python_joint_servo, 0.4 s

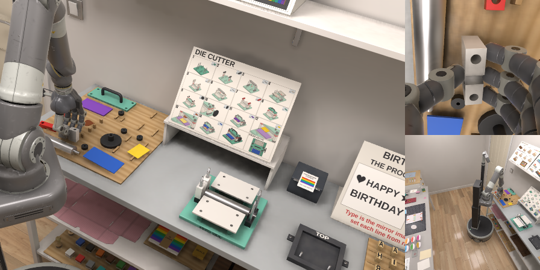R joints -50 24 13 129 -22 30 24, 258 371 64, 4 3 -100, 72 69 5, 18, tips 0 -20 174, 30 20 177, 0 21 177, -30 21 177. Torso joints 793. Camera 45 -854 1011, 45 66 -60, 88 -46 15
arm.servo_j([-0.881, 0.411, 0.234, 2.251, -0.390, 0.531, 0.420])
arm.gripper.move(0.018)
arm.move_thumb(0.000, -0.020, 0.174)
arm.move_index(0.030, 0.020, 0.177)
arm.move_middle(0.000, 0.021, 0.177)
arm.move_ring(-0.030, 0.021, 0.177)
torso.move(0.793)

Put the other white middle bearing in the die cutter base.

arm.servo_j([-0.714, 0.266, 0.221, 2.315, -0.314, 0.611, 0.315])
arm.gripper.move(0.003)
arm.move_thumb(0.000, -0.010, 0.171)
arm.move_index(0.030, 0.014, 0.175)
arm.move_middle(0.000, 0.014, 0.175)
arm.move_ring(-0.030, 0.016, 0.175)
